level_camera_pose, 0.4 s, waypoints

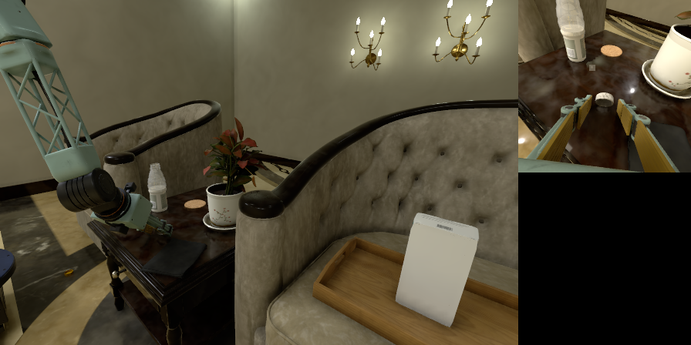R -353 441 752, 12 71 70, 98 0 -17, 66. Base. Camera 940, 1 28 96, 100 -2 0
R412610438512571570598500483066 B500500500

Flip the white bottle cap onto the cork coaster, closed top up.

R412608439511576564598500483075
